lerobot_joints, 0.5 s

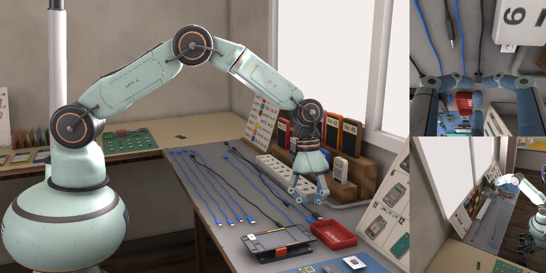R joints 23 46 76 -13 48 19, 538 -293 33, -2 -22 -97, 84 -53 10, 17, tips 0 -16 133, 14 8 133, -14 8 132. Torso joints 277. Base. Camera -63 -1049 515, 34 89 -29, 93 -37 -4
{"j1.pos": 22.8, "j2.pos": 46.2, "j3.pos": 75.6, "j4.pos": -12.8, "j5.pos": 47.9, "j6.pos": 18.9, "grip.pos": 12, "thumb_x.pos": 0.0, "thumb_y.pos": -16.4, "thumb_z.pos": 132.7, "index_x.pos": 14.3, "index_y.pos": 8.3, "index_z.pos": 132.5, "middle_x.pos": -14.3, "middle_y.pos": 8.0, "middle_z.pos": 132.4, "t1.pos": 277.5, "forward.pos": 0.0, "left.pos": 0.0, "turn_left.pos": 0.0}

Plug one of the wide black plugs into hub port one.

{"j1.pos": 22.7, "j2.pos": 50.4, "j3.pos": 73.4, "j4.pos": -13.3, "j5.pos": 46.6, "j6.pos": 21.6, "grip.pos": 12, "thumb_x.pos": 0.0, "thumb_y.pos": -16.4, "thumb_z.pos": 132.7, "index_x.pos": 14.7, "index_y.pos": 8.7, "index_z.pos": 132.8, "middle_x.pos": -14.2, "middle_y.pos": 7.9, "middle_z.pos": 132.5, "t1.pos": 277.4, "forward.pos": -0.1, "left.pos": -0.1, "turn_left.pos": 0.0}
